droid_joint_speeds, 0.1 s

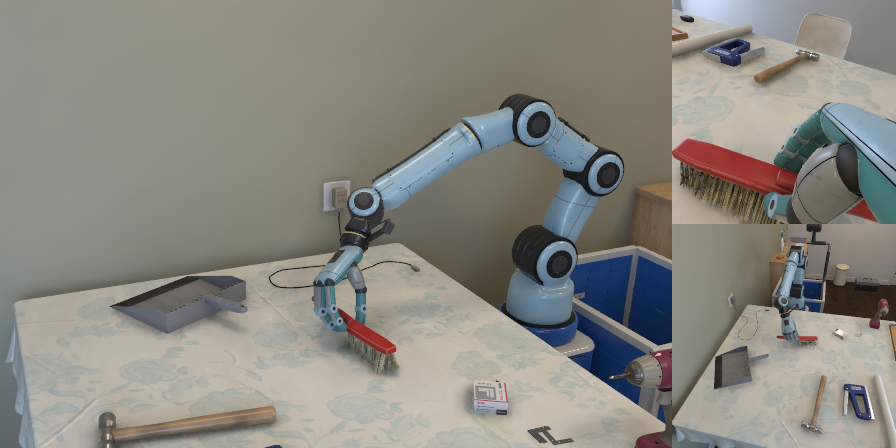R joints 5 -28 75 73 50 38 -41, 835 91 60, -9 41 -91, 98 17 -2, 30, tips 17 31 147, 24 79 149, 4 80 149, -15 74 145, -33 76 130. Camera 1496 1452 815, -39 -86 -33, -91 41 1

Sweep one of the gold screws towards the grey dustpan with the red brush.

[-0.09, 0.64, -0.24, -0.48, -0.11, 0.00, 0.19, 0.87, 0.000, 0.000, 0.000, 0.000, 0.000, 0.000, 0.000, 0.000, 0.000, 0.000, 0.000, 0.000, 0.000, 0.000, 0.000]
